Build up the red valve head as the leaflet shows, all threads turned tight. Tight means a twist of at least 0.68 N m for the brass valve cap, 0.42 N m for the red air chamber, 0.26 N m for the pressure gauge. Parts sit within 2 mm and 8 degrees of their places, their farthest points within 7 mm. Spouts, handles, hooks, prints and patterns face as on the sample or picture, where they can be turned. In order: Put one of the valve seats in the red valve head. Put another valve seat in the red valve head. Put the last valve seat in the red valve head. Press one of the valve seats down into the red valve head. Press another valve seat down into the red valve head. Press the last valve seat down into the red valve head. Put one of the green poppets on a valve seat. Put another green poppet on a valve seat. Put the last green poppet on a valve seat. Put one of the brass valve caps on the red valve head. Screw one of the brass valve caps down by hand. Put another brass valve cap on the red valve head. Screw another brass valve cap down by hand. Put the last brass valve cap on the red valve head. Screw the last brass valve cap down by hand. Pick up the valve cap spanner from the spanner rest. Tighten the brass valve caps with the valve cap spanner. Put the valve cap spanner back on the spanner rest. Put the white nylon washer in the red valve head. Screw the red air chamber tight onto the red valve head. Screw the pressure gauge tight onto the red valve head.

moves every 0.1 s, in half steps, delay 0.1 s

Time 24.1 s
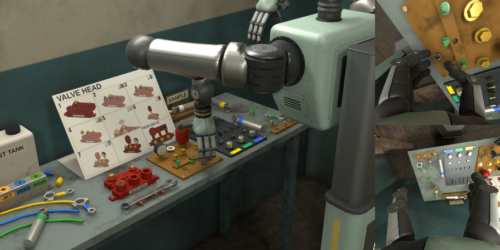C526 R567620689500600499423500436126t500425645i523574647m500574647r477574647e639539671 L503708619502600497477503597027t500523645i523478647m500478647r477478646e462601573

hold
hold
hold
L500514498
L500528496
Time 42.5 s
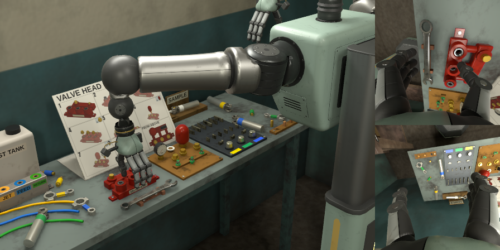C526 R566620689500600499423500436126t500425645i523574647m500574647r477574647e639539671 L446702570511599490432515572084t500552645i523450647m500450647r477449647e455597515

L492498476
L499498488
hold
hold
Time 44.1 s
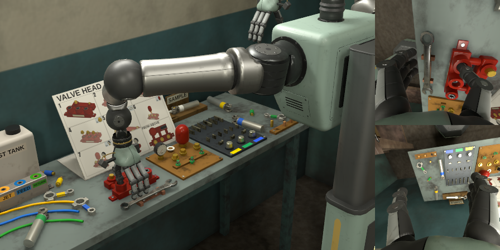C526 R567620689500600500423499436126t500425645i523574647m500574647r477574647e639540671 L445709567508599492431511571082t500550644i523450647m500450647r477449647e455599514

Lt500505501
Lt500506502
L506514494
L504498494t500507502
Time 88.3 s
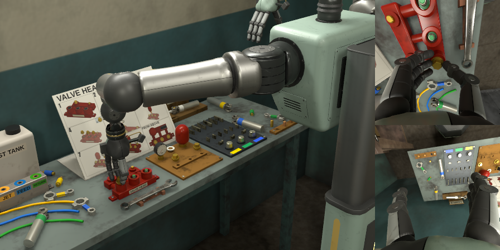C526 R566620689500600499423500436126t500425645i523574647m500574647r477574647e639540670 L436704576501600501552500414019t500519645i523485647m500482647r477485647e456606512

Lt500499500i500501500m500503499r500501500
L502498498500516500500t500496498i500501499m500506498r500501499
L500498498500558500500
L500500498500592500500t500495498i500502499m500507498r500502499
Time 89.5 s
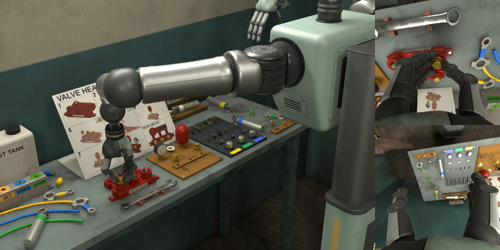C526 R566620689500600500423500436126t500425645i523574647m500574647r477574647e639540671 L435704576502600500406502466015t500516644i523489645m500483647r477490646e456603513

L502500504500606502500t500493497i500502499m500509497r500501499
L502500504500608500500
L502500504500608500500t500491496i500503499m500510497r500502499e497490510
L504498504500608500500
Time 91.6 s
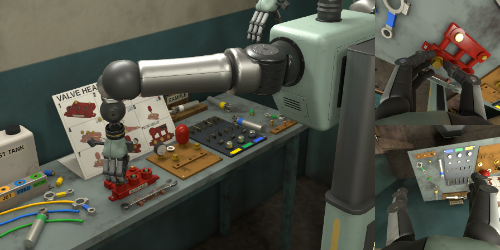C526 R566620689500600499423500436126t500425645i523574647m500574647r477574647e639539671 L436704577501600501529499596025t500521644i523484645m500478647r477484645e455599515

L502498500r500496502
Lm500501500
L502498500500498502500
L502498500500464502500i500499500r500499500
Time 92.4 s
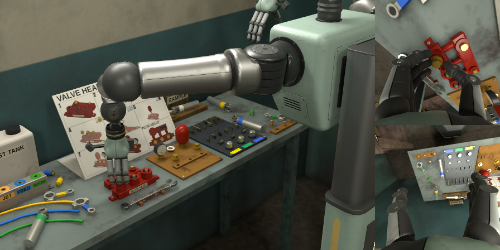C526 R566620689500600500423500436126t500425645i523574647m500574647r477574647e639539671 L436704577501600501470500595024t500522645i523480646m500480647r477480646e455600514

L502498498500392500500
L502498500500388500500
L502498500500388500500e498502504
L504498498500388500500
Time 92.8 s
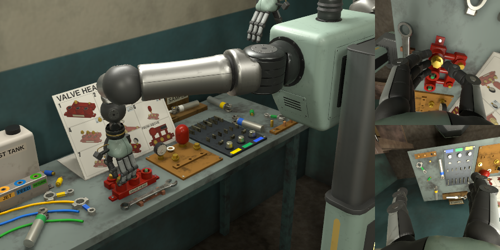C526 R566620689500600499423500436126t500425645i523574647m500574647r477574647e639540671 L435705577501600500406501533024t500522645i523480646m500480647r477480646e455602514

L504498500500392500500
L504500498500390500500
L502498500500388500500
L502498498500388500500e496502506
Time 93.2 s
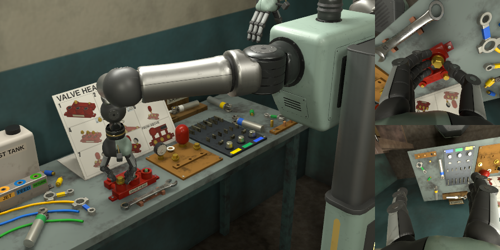C526 R566620689500600499423500436126t500425645i523574647m500574647r477574647e639540671 L436705576501600500407501463024t500522645i523480646m500480647r477480646e456604513

L502498500500390500500
L504498500500392500500
L504498498500390500500
L504498498500388500500
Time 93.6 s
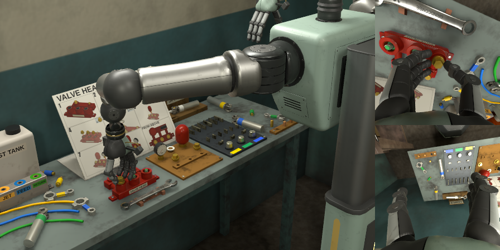C526 R566620689500600499423500436126t500425645i523574647m500574647r477574647e639539671 L436705576501600500463501407024t500522645i523480646m500480647r477480646e456605513

L504498498500388500500e498502504
L504498500500390500500
L504498502500388500500i500501500m500501500r500501500
L504498500500390500500t500496500i500504500m500504500r500504500
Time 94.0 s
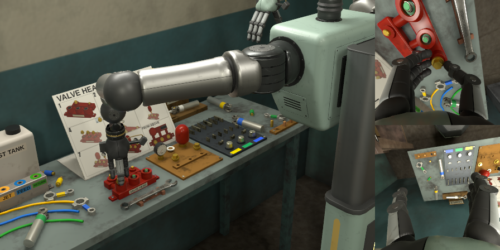C526 R566620689500600499423500436126t500425645i523574647m500574647r477574647e639539671 L436705576501600500553500415024t500522645i523480646m500480647r477480646e456606513

L502498500500394500500m500505500r500505500
L504498500500426500500t500496500i500505500m500505500
L504498498500468500500t500496500i500505500m500500499r500505500
Lt500496500i500505500m500499500r500505500
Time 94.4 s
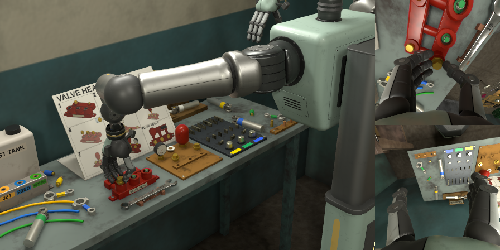C526 R566620689500600499423500436126t500425645i523574647m500574647r477574647e639539671 L436704577501600501588499453018t500518645i523484646m500482647r477484646e456607512

L502500498500504500500t500496500
L502500500500538500500t500499500i500500499m500501500r500500499e498492506
L502498500500580502500t500496498i500501499m500504499r500501499
L500498500500606502500
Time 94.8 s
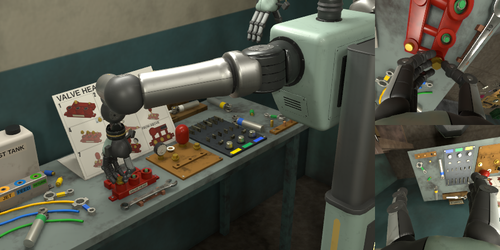C526 R566620689500600499423500436126t500425645i523574647m500574647r477574647e639539671 L436704576501600501572500431017t500516645i523488646m500481647r477488646e456606512

L500500498500610500500t500495498i500502500m500505499r500502500
L498500500500610500500t500494498i500502500
L498498500500612500500i500502500m500505499r500502500e498490506
L498498500500610500500t500493498
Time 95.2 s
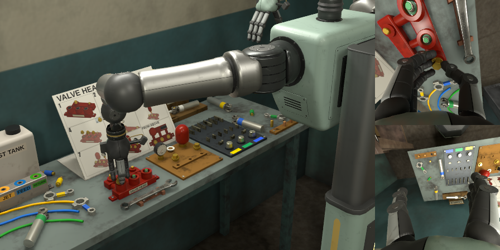C526 R566620689500600499423500436126t500425645i523574647m500574647r477574647e639540671 L436705576501600500509500400015t500516644i523490646m500482646r477489646e456605512

L498498502500612502500t500492497i500502499m500506498r500502499
L498498504502610502500t500491497i500502499r500502499
L498498504502612500500t500490496i500502499m500507498r500502499e495490510
L498498506500612500500t500489496i500502499r500502499
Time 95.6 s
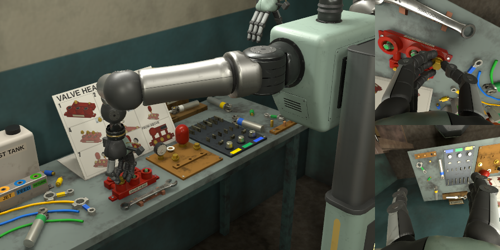C526 R566620689500600500423500436126t500425645i523574647m500574647r477574647e639540670 L436705575501600500433501426015t500515644i523491645m500482646r477491645e456604513

L501498508500610502500m500508498
L501498508502610502500t500489496i500502500m500509498r500502500
L503498508502612500500
L505498508500614500500r500501500e497492512
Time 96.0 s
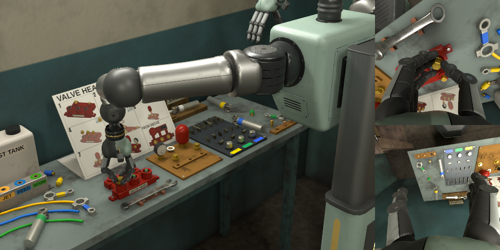C526 R566620689500600500423500436126t500425645i523574647m500574647r477574647e639540671 L435705576501600500400501499014t500514644i523493644m500482647r477493644e456603513

L505498508500612500500m500510497e495486514
L507498508500610500500
L506498506502612502500
L508498505502612500500
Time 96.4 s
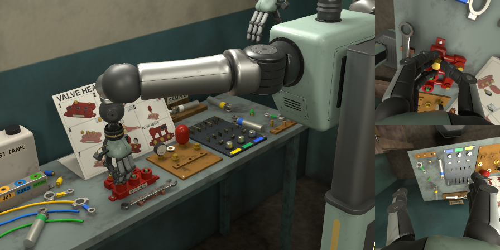C526 R566620689500600499423500436126t500425645i523574647m500574647r477574647e639540671 L435705576501600500439501579014t500514644i523494645m500482647r477494644e455601514

L508498503500612500500
L508498503500614500500
L508498501502608500500t500491497i500501500m500509498r500501500e501488508
L508498499502574500500t500496499m500504499
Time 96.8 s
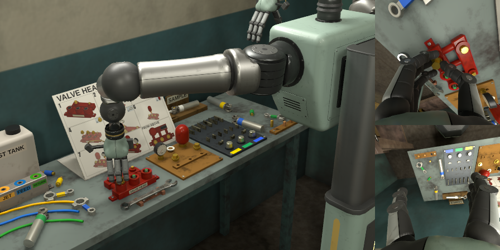C526 R566620689500600499423500436126t500425645i523574647m500574647r477574647e639540671 L435705577501600500507500600014t500513644i523494645m500481647r477494644e455599515

L506496500500530500500t500501500i500499500m500501500r500499500
L506498498500506500500m500500499
Lt500501500i500498500m500500499r500498500
Lt500501499i500498500m500499499r500498500
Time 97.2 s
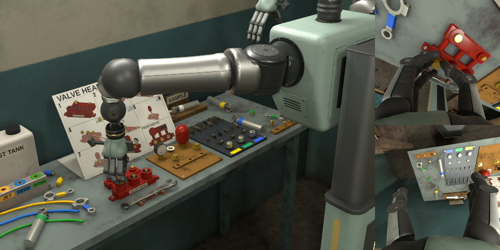C526 R566620689500600499423500436126t500425645i523574647m500574647r477574647e639540670 L436705577501600500530499596018t500516645i523493645m500480647r477493644e455599515

Lt500502499i500497500m500498500r500497500
Lt500506500i500492501m500494501r500492501
L502496500500488500500t500507500i500489501m500496500r500490501
L500496500500450500500i500490502m500498500r500491502
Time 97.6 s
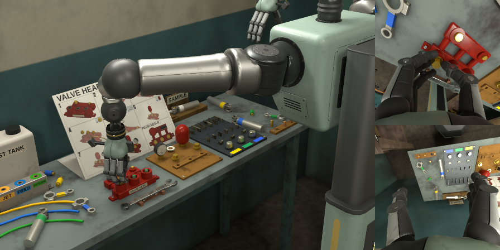C526 R566620689500600499423500436126t500425645i523574647m500574647r477574647e639540670 L436705577501600500528499596024t500519645i523489645m500477647r477489645e455599515

L500498500500414500500t500502500m500501499r500494501
L502498500500400500500m500502500r500496501
L502498500500400500500i500498500m500503500
L502498498500398500500m500503500e500504502
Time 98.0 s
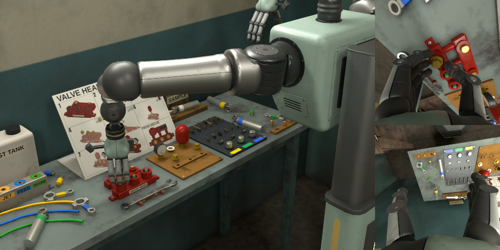C526 R566620689500600499423500436126t500425645i523574647m500574647r477574647e639540670 L436705577501600500467500594027t500522645i523481647m500477646r477481646e455601514

L502498498500398500500
L502498500500398502500
L504500498500398500500
L504498498500400500500e498502502
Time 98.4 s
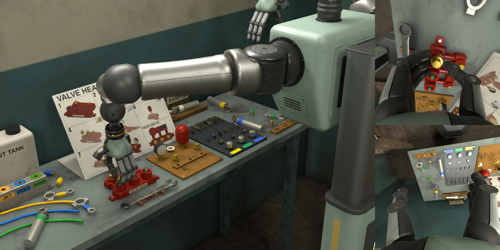C526 R566620689500600499423500436126t500425645i523574647m500574647r477574647e639540671 L435705576501600500407501537025t500522645i523480646m500479646r477480646e455603514

L504498498500398500500
L502496502500396500500
L504500500500398500500
L504498498500398500500
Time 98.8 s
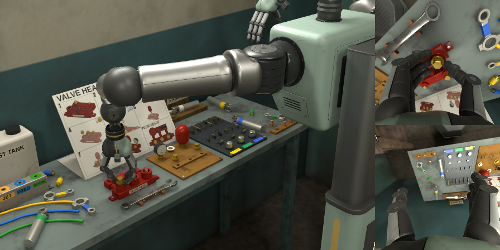C526 R566620689500600499423500436126t500425645i523574647m500574647r477574647e639539671 L435705576501600501404501471025t500522645i523480646m500479646r477480646e456604513

L504498498500400500500e500504500
L504498500500398500500
L504498500500398500500
L504498500500400500500
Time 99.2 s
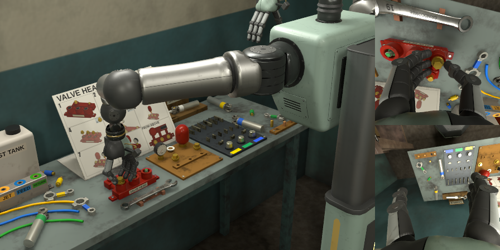C526 R566620689500600499423500436126t500425645i523574647m500574647r477574647e639540670 L436705576501600501450501413025t500522645i523480646m500479646r477480646e456605513

L504498500500398500500e500500502
L504498498500396500500
L502498500500398500500
L504500500500396500500
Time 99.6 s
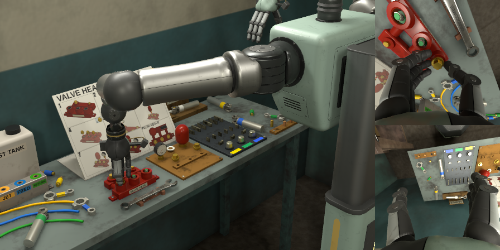C526 R566620689500600499423500436126t500425645i523574647m500574647r477574647e639540671 L436705576501600501533500406025t500522645i523480646m500479646r477480646e456606512

L504498500500398500500t500498500i500502500m500502500r500502500
L502498500500398500500t500495500i500504500m500506500r500504500e497502508
L502498502500412500500i500504500m500505500r500505500
L504498502500448500500t500496500i500504500m500499500r500505500
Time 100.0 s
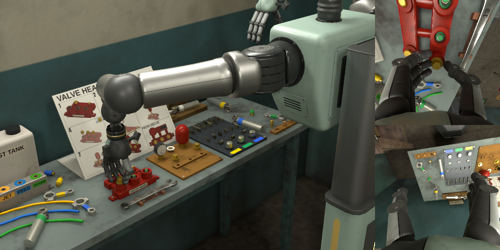C526 R566620689500600499423500436126t500425645i523574647m500574647r477574647e639540670 L436705576501600500584500445021t500520645i523482646m500481647r477482646e456607512

Lt500496500i500504500m500498500r500505500
Lt500496500i500504500r500504500
L502498498500514500500t500501500i500504500r500503500
L500498498500554500500t500497499i500501500m500504499r500501500
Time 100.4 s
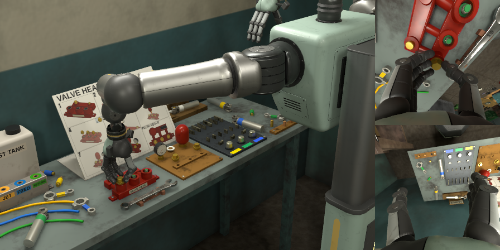C526 R566620689500600499423500436126t500425645i523574647m500574647r477574647e639540670 L436705576501600500589499455019t500516645i523487646m500479647r477488646e456607512

L500498498500590500500t500496498i500500499m500505499r500501499
L502498500500606500500t500495498i500501499m500505499r500501499
L500500500500608502500t500495498e498490506
L500500500500608502500t500494498r500501500
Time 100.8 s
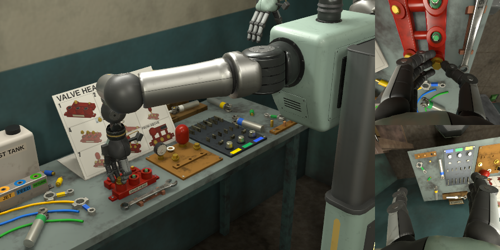C526 R566620689500600499423500436126t500425645i523574647m500574647r477574647e639540671 L436705576501600500545500411016t500516644i523488646m500482646r477489646e456606512

L500498500500610500500t500493498i500501500m500504499r500501500
L498498502500610500500t500492498i500502500r500502500
L498498502500608500500t500492497m500505499r500502499
L498498504502608500500t500491496i500502499r500502499e497492508
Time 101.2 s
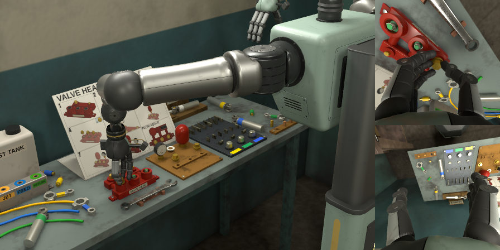C526 R566620689500600500423500436126t500425645i523574647m500574647r477574647e639540671 L436705576501600500457500410015t500515644i523489646m500482646r477491645e456605513

L500500506502610500500t500490496i500502499m500506498r500502499
L500498506500610502500t500489496i500502499m500507498r500502499
L501498508500608502500
L503498508500610500500t500489496i500502500m500508498r500502500e497490512
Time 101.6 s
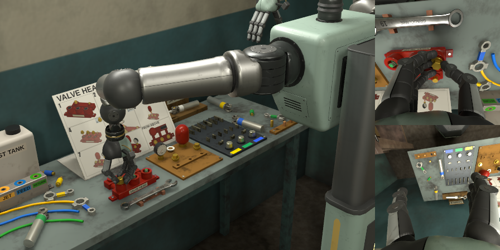C526 R566620688500600500423500436126t500425645i523574647m500574647r477574647e639540671 L435705575501600500405501469015t500514644i523491645m500482646r477493644e456604513

L505498508502610500500e497490508
L505498508502610500500e499492508
L507498508500610500500e497494512
L507498508500608500500t500489496m500509498e497496512
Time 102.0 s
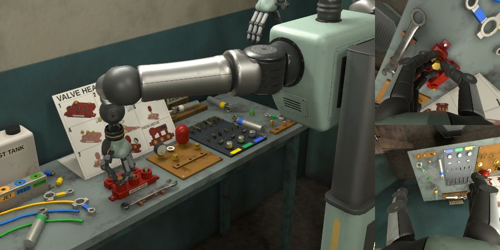C526 R566620689500600500423500436126t500425645i523574647m500574647r477574647e639540671 L435705576501600500408501538015t500514644i523492645m500481647r477494645e455602514

L508498505500610500500e497494508
L508498503502610500500e498492504
L510500503502610500500e498492504
L510500501500608500500t500489496i500501500m500511497r500501500e499494510
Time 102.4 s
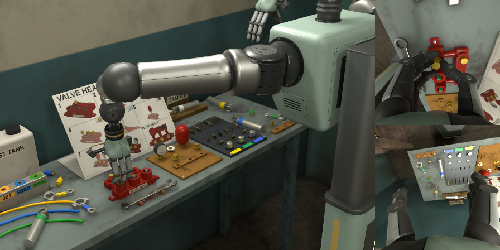C526 R566620689500600499423500436126t500425645i523574647m500574647r477574647e639539671 L435705577501600500465500594014t500513644i523493645m500481647r477494645e455600515

L510498499500608500500e498492506
L508500499500610500500
L508500497500608500500
L506498496500610500500
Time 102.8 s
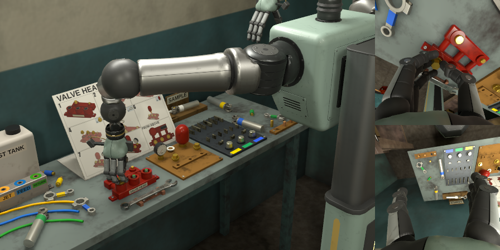C526 R566620689500600499423500436126t500425645i523574647m500574647r477574647e639539671 L436705577501600500543500590014t500513645i523493645m500481647r477495645e455599516

L506498496500596500500t500493497i500501500m500508498r500501500
L504498496500554500500t500498499i500501500m500502500r500501500
L502498496500518500500t500501500i500499500m500499500r500499500
hold
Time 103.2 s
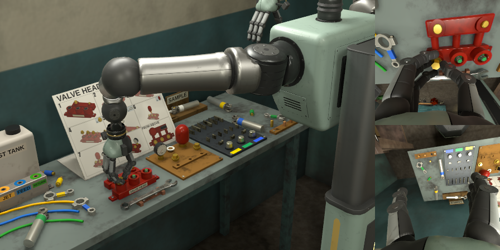C526 R566620689500600499423500436126t500425645i523574647m500574647r477574647e639539671 L436705577500600501584499554016t500514645i523494645m500480647r477495645e455598516

Li500498500m500499500r500498500
Lt500500499i500497500m500498500r500497500
Lt500503499i500495500m500496499r500495500
L502498498500500500500t500507499i500490501m500494499r500489501
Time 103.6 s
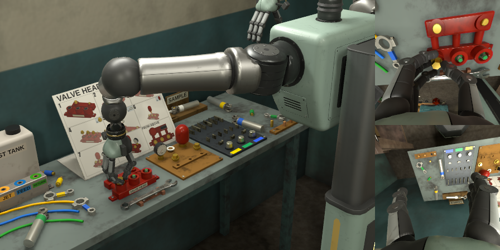C526 R566620689500600499423500436126t500425645i523574647m500574647r477574647e639539671 L436705577501600500584499554020t500516645i523491645m500478647r477492644e455598515

Lt500508500i500490502m500497500r500489502
Lm500499500r500491502
L504494500t500502500i500495501m500502500r500495501
L504488500m500503499r500497500
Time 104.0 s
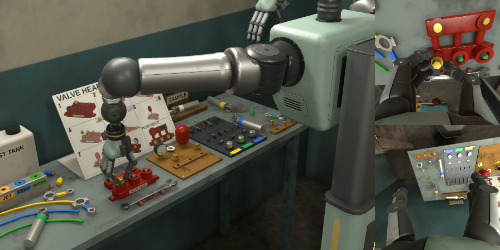C526 R566620689500600499423500436126t500425645i523574647m500574647r477574647e639539671 L436705576501600500584499554030t500523645i523481646m500475647r477482646e455598515

L506478504500496500500t500499500m500503500r500498500
L513466513500486500500m500503500
L526466528500464500500t500501500i500498500m500501500r500498500e497484520
L548480553498432502500t500501500e491488547
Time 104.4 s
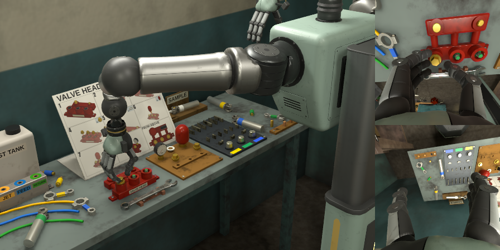C526 R566620689500600499423500436126t500425645i523574647m500574647r477574647e639540670 L438700579501600501580499561026t500522645i523480647m500478647r477480646e455596516

L565494572498410502500i500499500e489498569
L570502577498402500500e489502579
L569506575498400500500e494508583
L569504575498400500500
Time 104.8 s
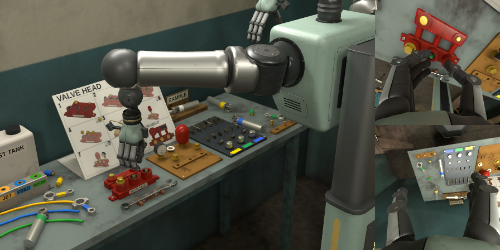C526 R566620689500600499423500436126t500425645i523574647m500574647r477574647e639540670 L452699595500600498517502599027t500523645i523479647m500478646r477479646e453596532

L569502575500400500500
L567502574500400500500
L569504575500398498500e510504586
L567504576498400498500e516498591
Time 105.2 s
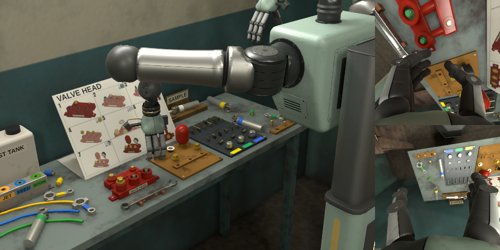C526 R566620689500600500423500436126t500425645i523574647m500574647r477574647e639540670 L465700610502600497454503589027t500523645i523479647m500478646r477479646e454599549

L568502578498400498500e516510583
L569504571500400498500e519520571
L569502573500398498500e523508575
L567502572500400498500e525510572
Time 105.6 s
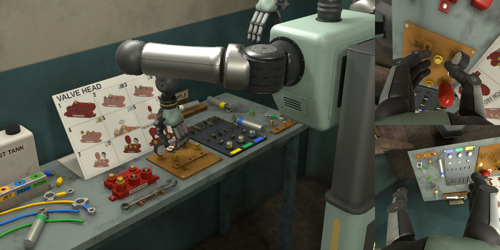C526 R566620689500600499423500436126t500425645i523574647m500574647r477574647e639540670 L479701626505600498406505533027t500523645i523479647m500478646r477479646e459601566

L565502572502400498500e529520564
L567502572502400498500e532522562
L556506562502414498500e532512560
L539518539502442498500e523514545
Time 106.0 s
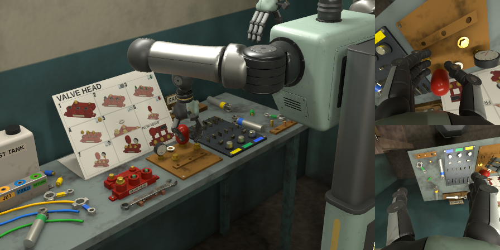C526 R566620689500600500423500436126t500425645i523574647m500574647r477574647e639539671 L493702643506600502408507462027t500523645i523479647m500478646r477479646e465604580

L521520521502466498500
L508508505
hold
L500498498500500500500
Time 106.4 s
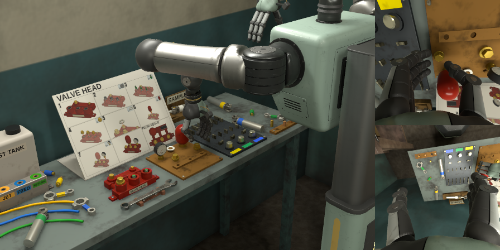C526 R567620689500600499423500436126t500425645i523574647m500574647r477574647e640540670 L497705647506600504418507443027t500523645i523479647m500478646r477479646e467606582

hold
hold
hold
hold
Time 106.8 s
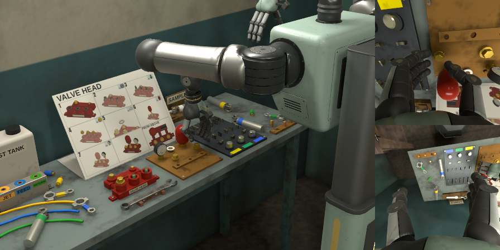C526 R567620689500600499423500436126t500425645i523574647m500574647r477574647e639540670 L497705647506600504418507443027t500523645i523479647m500478646r477479646e467606582

L498498496
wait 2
L500498498
hold
L500500498
L500514496
